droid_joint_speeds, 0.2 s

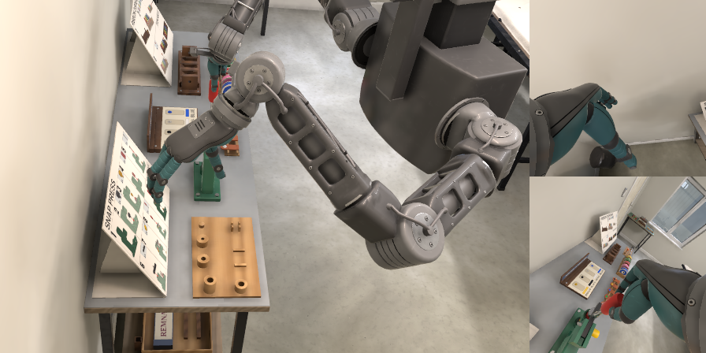R joints -2 110 -20 132 72 -92 153, 311 -493 369, 1 0 -100, -33 -95 0, 12, tips 14 27 124, 15 64 125, 7 44 71, -10 40 63. L joints 83 28 -48 87 51 -102 40, 633 159 642, 0 0 -100, -100 0 0, 96, tips 15 12 123, 21 -106 124, 4 -106 125, -13 -107 122. Torso joints 547. Base. Camera 911 862 1319, -39 -65 -65, -90 42 12

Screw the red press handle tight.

[-0.36, -0.38, 0.55, -0.33, 0.38, -0.54, 0.63, 0.89, -0.014, -0.072, 0.014, -0.010, 0.061, 0.014, 0.000, 0.000, 0.010, 0.000, 0.000, 0.010, 0.00, 0.00, 0.00, 0.00, 0.00, 0.00, 0.00, 0.00, 0.000, 0.000, 0.000, 0.000, 0.000, 0.000, 0.000, 0.000, 0.000, 0.000, 0.000, 0.000, 0.001, 0.000, 0.000, 0.00]
